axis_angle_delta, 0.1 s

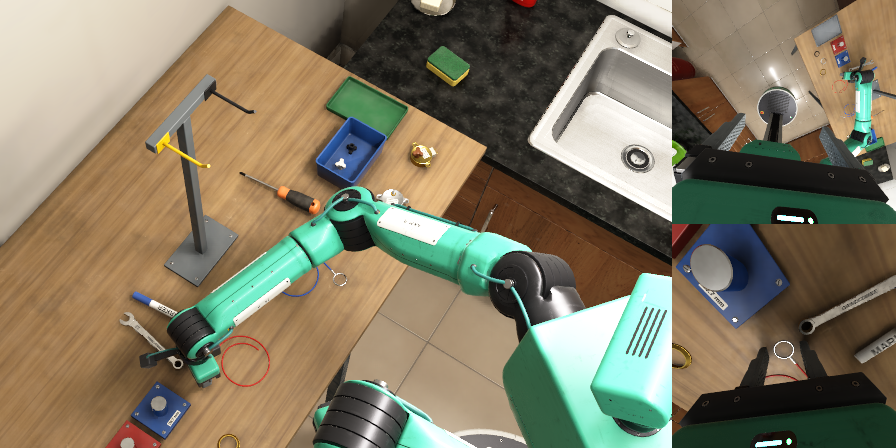R 602 -440 12, 0 0 -100, 20 -98 0, 46. L 501 -6 740, 0 0 -100, 0 -100 0, 110. Camera 650 188 1781, -21 -43 -88, -94 33 6

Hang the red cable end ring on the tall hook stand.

right position: 0.1 0.0 -0.2; rotation: 0.11 0.11 -0.99 0.5; gripper: 1.6
left position: 0.1 0.0 0.0
